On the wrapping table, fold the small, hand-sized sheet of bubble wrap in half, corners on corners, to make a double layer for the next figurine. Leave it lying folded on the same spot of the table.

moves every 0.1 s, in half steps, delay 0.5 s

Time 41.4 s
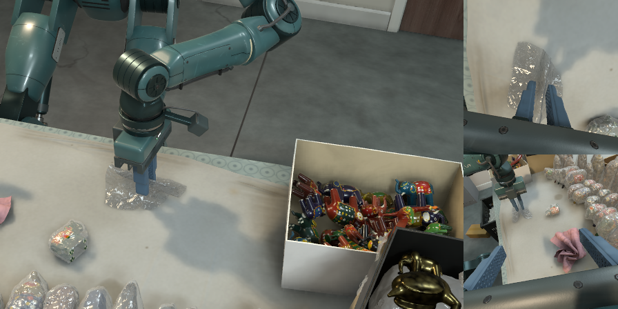C541 R394625426579550465460498408110e328632508 L475669416500600500471500404017e523620473

hold
L500498500
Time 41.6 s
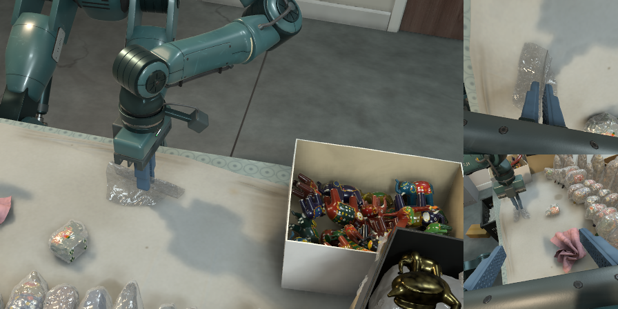C541 R394625426579550465460498408110e328632508 L475667416500600500471500404007e523620473

L500490498492500501500
L498480496481500506500
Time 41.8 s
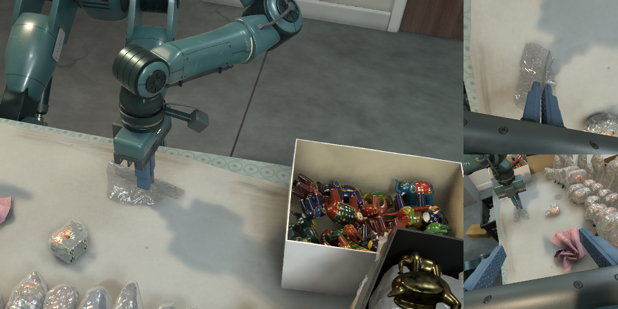C541 R394625426579550465460498408110e328632508 L475667416500600500471500404004e523620473

L499472494473500509500
L495468489469500511500
L494466483465498511500
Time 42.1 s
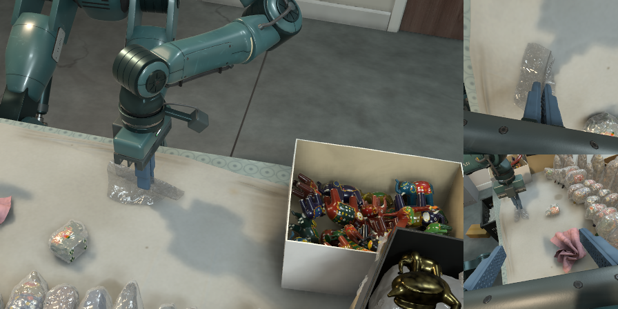C541 R394625426579550465460498408110e328632508 L475667416500600500471500404004e523620473

L494468481465500513500
L494472479465500513500
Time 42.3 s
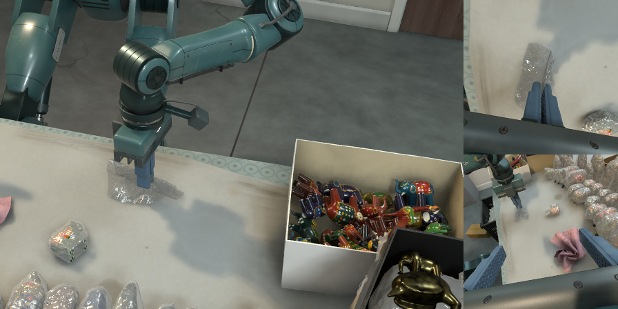C541 R394625426579550465460498408110e328632508 L475666416499600496471495404004e524620473

L492478475465500511500
L492488475463500510500
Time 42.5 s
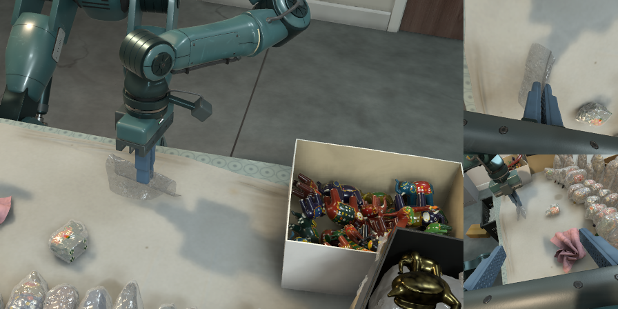C541 R394625426579550465460498408110e328632508 L475662415496599485472484405004e527619476

L492496477463500512500
L494506481465500513500
